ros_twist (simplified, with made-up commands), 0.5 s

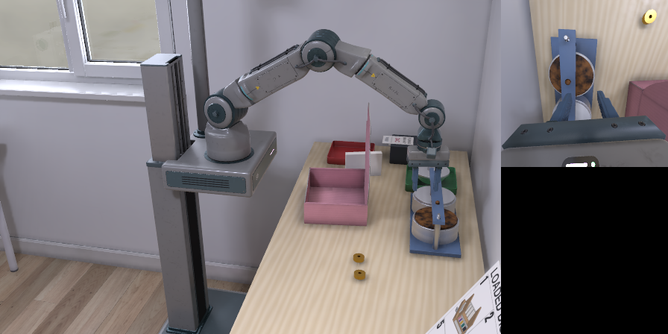R 685 -66 160, 1 0 -100, -99 -16 -1, 48. Base. Camera 634 -1629 958, -27 86 -43, 96 27 -5

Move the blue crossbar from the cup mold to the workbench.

twist: {linear: {x: 0.056, y: 0.090, z: -0.002}, angular: {x: 0.00, y: -0.01, z: -0.21}}
gripper: {position: 0.048}
cmd_vel: {linear: {x: 0.000, y: 0.000}, angular: {z: 0.000}}
